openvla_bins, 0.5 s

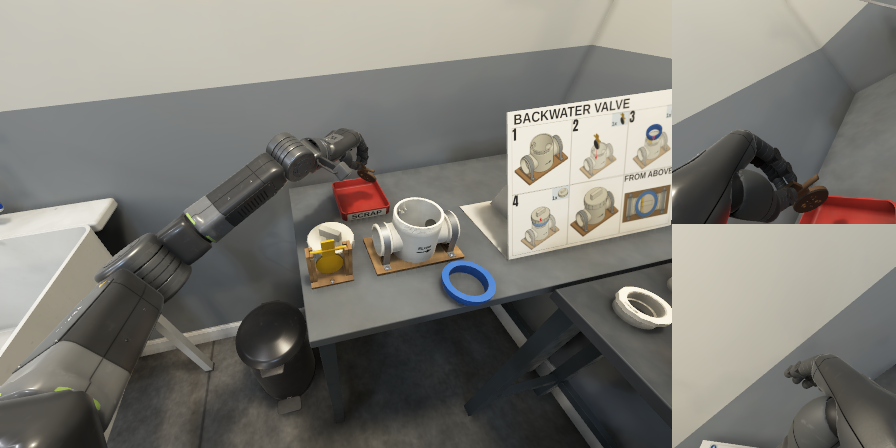R 560 -35 119, 31 -48 82, 95 18 -25, 96, tips 15 -12 123, 21 106 124, 4 106 125, -13 107 122, -28 104 102. L 58 -152 665, 41 29 86, -50 87 -6, 0, tips 15 -40 125, 23 -55 125, 6 -54 126, -10 -43 56, -22 -41 51. Base. Head 18 33. Camera 465, -5 -74 -67

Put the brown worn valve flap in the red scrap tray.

128 128 128 128 128 128 255 128 128 128 128 128 128 128 128 128 128 128 128 128 128 128 133 139 146 128 128 128 0 128 128 128 128 128 128 128 128 128 128 128 128 128 128 128 128 128 128 128 128
